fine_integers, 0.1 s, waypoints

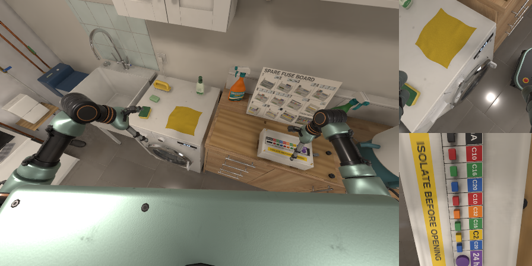R 426 -480 115, 1 -1 -100, 96 -28 1, 126, tips 0 -85 140, 12 84 141, -12 85 140. L 438 270 257, 35 -32 -88, -92 -32 -25, 126, tips 0 75 145, 12 -74 147, -12 -74 147. Base. Camera 118 2 760, 49 1 -87, 3 -100 0
42598,-48035,11482,25098,18741,-5,12610,0,-8452,14000,1152,8372,14093,-1151,8530,13968,43801,26956,25733,23932,-18070,7550,12610,0,7511,14546,1151,-7408,14654,-1152,-7408,14654,0,0,0

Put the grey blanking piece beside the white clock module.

42515,-49286,11471,25298,18718,28,12610,0,-7292,14552,1151,7094,14660,-1152,7318,14635,43794,26974,25725,23899,-18049,7532,12610,0,7516,14543,1151,-7410,14652,-1151,-7410,14652,-12,23,4
